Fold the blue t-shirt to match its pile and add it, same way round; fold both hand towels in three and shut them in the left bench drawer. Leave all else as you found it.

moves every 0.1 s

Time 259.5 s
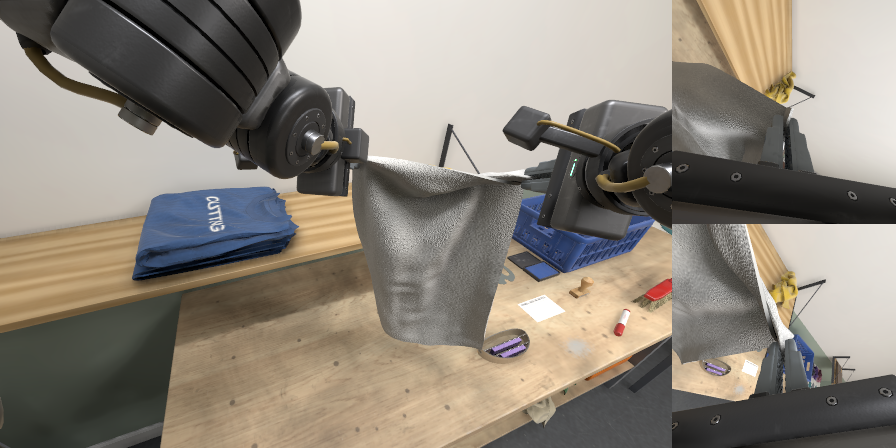C534 R562538332515547587519412544005e598474247 L506538349535547581507412548005e430477302 E517534

hold
hold
E497501
E482509
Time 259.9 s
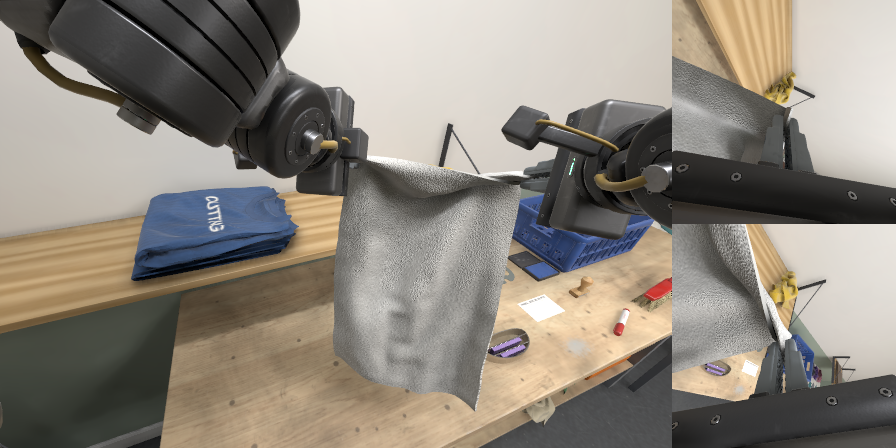C534 R562538332515547587518412544005e598474247 L505538349534547581507412548005e429477302 E517535

E457521
E436532
E434533
E453524
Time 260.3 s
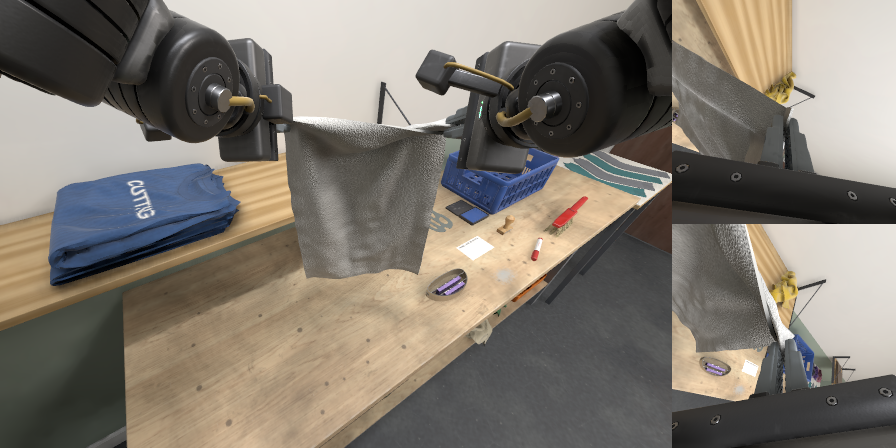C541 R535535345494547588507412547005e590472271 L477535347514547587495412548005e414475284 E503541

hold
hold
hold
hold
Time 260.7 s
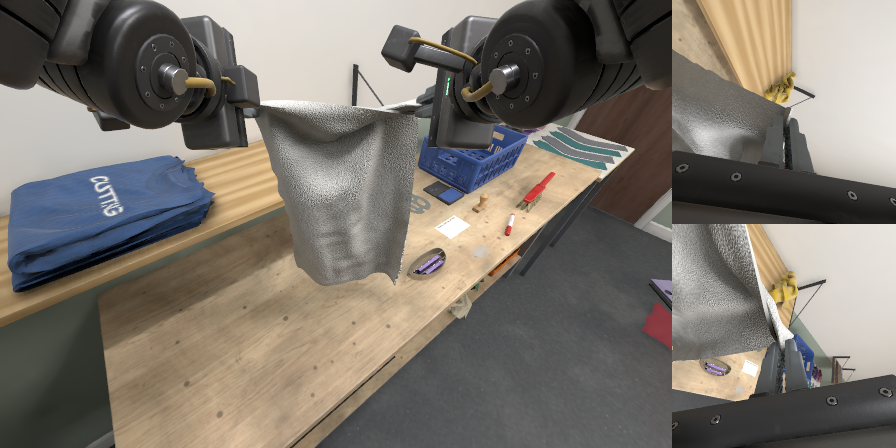C543 R529535347489547588505412547005e588471276 L470535346509547588493412548005e411474279 E500543

hold
hold
hold
hold
